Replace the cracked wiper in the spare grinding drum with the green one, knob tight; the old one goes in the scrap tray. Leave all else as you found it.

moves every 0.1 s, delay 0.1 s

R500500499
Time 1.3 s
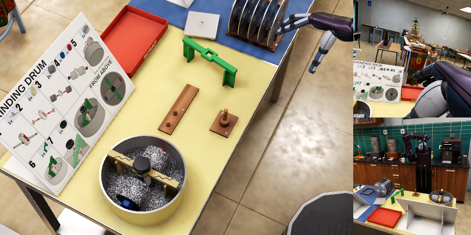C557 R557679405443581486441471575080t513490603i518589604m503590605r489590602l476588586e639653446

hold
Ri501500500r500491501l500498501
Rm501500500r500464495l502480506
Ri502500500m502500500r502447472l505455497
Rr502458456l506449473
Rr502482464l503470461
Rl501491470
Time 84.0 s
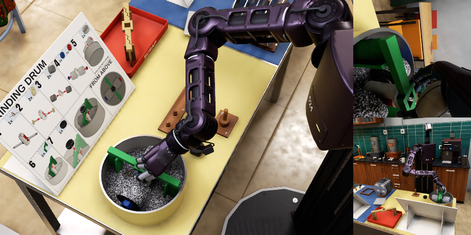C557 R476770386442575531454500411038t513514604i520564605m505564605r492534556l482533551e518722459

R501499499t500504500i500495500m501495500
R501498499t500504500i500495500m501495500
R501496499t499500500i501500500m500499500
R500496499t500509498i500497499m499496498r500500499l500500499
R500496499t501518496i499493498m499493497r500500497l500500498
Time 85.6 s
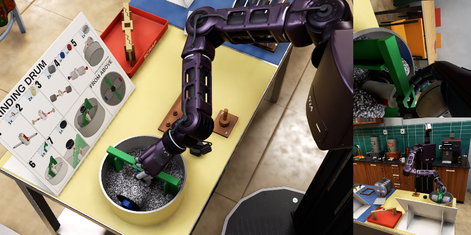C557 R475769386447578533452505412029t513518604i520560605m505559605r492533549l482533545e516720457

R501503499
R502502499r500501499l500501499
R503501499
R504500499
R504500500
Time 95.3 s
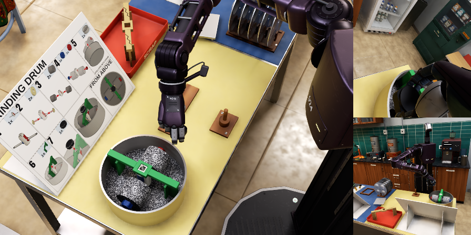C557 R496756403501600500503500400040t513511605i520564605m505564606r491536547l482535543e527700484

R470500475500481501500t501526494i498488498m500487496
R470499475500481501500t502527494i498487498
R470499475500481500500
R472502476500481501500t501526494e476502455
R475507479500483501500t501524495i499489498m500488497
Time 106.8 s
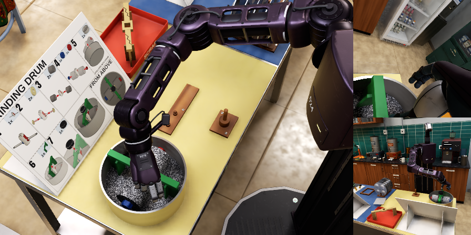C557 R481766372500600500531500405059t520504604i520576605m505576605r492534555l482533550e508709448

R482500506500490500500t494500500
R486500515500490500500t494496500
R492500518500493500500t494492500
Rt498489501
R501501506501499501500t501488500
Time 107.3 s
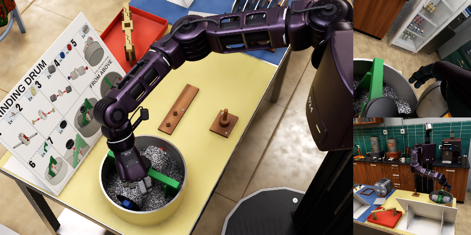C557 R474766375500600499545499411053t509510604i520576605m505576605r492534555l482533550e507710441

Rt504490500
Rt505492500
Rt507494500
Rt507496500
Rt508498500
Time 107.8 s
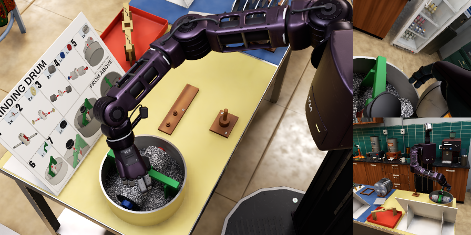C557 R474766376500600500546500411063t508500604i520576605m505576605r492534555l482533550e507710441

Rt508499500
Rt509501500
hold
R505499505t509502501
R508499513t510502501
R515499518t511503501e505497525
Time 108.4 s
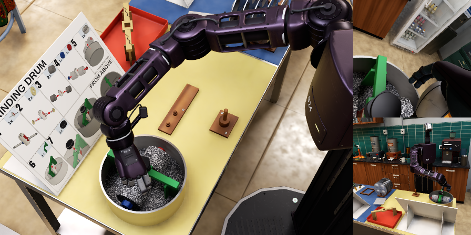C557 R473766377499600500546500411063t509500604i520576605m505576605r492534555l482533550e507710442

R523499515t512505501e505496526
R527499505t512508501
R528499493t509511501
R522500484t503511500
R513501478t500508500
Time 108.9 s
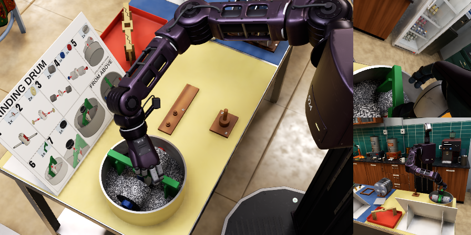C557 R482765382499600500546500411063t521500604i520576605m505576605r492534555l482533550e509709452

R503501477t493500500
R494500478t492497500
R486499484t493496500
R480499491t495497500
R478500501t496496500
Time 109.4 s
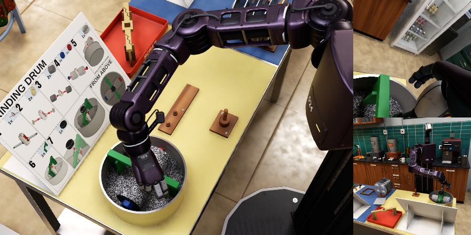C557 R482766372500600500545500411057t516506605i520576605m505576605r492534555l482533550e507710444

R480500511t495494500
R486501520t496491499
R495501525500500500500t499490499
R507501525t503489499
R517500520t507491500e507497528
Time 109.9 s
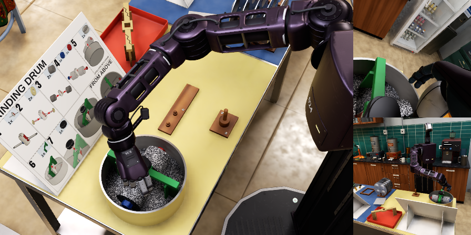C557 R474766377500600500546500411057t505506604i520576605m505576605r492534555l482533550e507710442

R524499511t511496501
R528499500t513501501
R527499497t511505501
R523499502t506508501
R510500511t501507501
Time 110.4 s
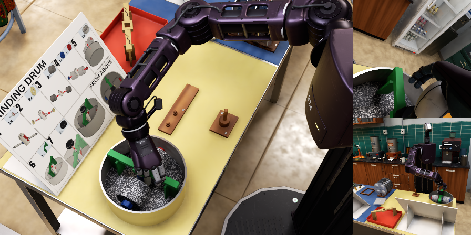C557 R483766382500600500545500411067t516496604i520576605m505576605r492534555l482533550e510709453

R492503517t497504500
R477503513t495503500
R471503503t496501500
R476501495
R487500495
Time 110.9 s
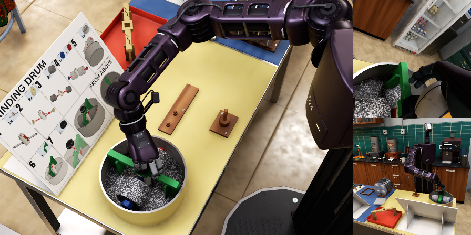C557 R478767388500600500545500411060t513503604i520576605m505576605r492534555l482533550e510710453

hold
hold
hold
R501500499t500506500i500494500m500494500
R501501498t500512500i500488500m500488500
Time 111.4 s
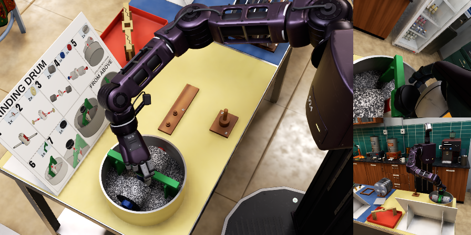C557 R475767387500600500545500411060t513503604i520576605m505576605r492534555l482533550e509710450

Rt500512500i500488500m500488500
Rt500502500i500499500m500496500
Rt501511499i499496500m500496499r500500499
R501500500500502500500t502527494i498488498m500489496r500500498l500500498
R501500499500512500500t504540486i498480495m500481493r500500497l501500498e503497511
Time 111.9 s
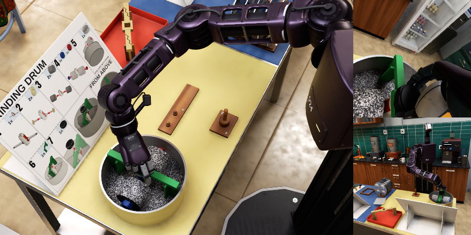C557 R475767386500600500545500411041t513512605i520566606m505566606r492534555l482533550e509710450

R501500499500523500500i498480495
R501499499500531500500t504540484i498478494m499478492r500500498l501500498
R501499499500532500500t504540484r500500498
R501499499500532500500t504539485m499479493r500500498l500500498
R500499499500532501500t504536487i497480495m500480494r500500498l500500498e505488518
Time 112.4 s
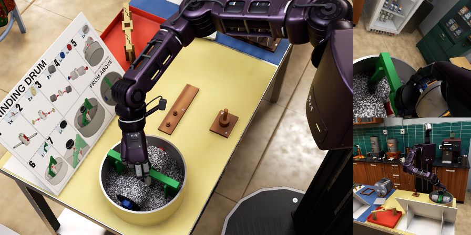C557 R475768387500600500505500400039t513514605i521565605m505566605r492534551l483533546e512709458

R500499499500533500500t503532489i498482496m500482495r500500498
R500500499499533500500t502529492i498484497m500484496r500500498l500501498
R501500500499532500500t502527492i498485497m500485496r500501498
R501500500500531500500t502526493i498487497m500486496
R500500500500532500500t502524494i498487498m500486496l500501499
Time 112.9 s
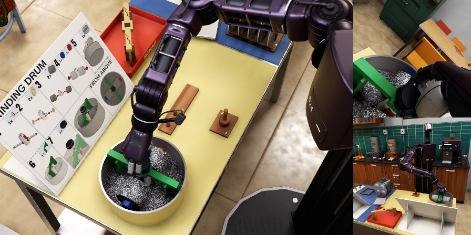C557 R475768386500600500453500412039t513514604i521565605m505566605r492534548l482534544e513705464

R500499500500533500500t502525494i498486498r500501499
R501499500500533500500t502528492i498485497m499485495
R501500500500533500500t502529492i498484497m499484495
R501500500500532500500t502530491i498483496m499483495r499501499
R501499500500531500500t503532490i498482496m500482495
